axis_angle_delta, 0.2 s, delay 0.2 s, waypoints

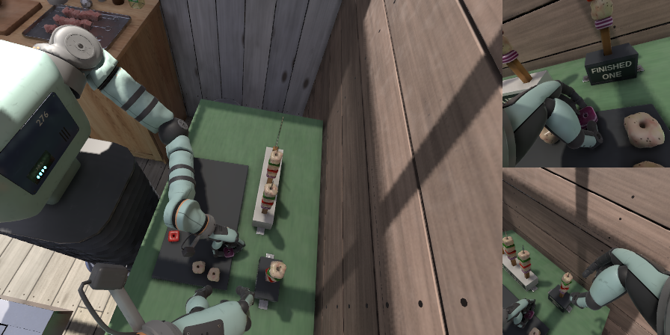R 546 -211 373, -8 41 -91, 98 18 0, 19, tips 13 17 104, 13 62 105, 5 36 62. L 521 -95 15, 18 -42 -89, -91 -41 0, 14, tips 14 -19 90, 14 -56 91, 5 -37 61. Base. Camera 566 -229 751, -4 51 -86, 98 17 6

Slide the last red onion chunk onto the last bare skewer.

right position: 0.0 0.1 0.1; rotation: -1.00 0.07 0.05 0.1; gripper: 1.9; thumb: 0.0 0.0 0.0; index: 0.0 0.0 0.0; middle: 0.0 0.0 -0.1
left position: -0.2 0.9 3.5; gripper: 0.0; thumb: 0.1 -1.1 -0.4; index: 0.2 1.2 -0.5; middle: 0.0 0.0 -0.5
base: 0.0 0.0 0.0
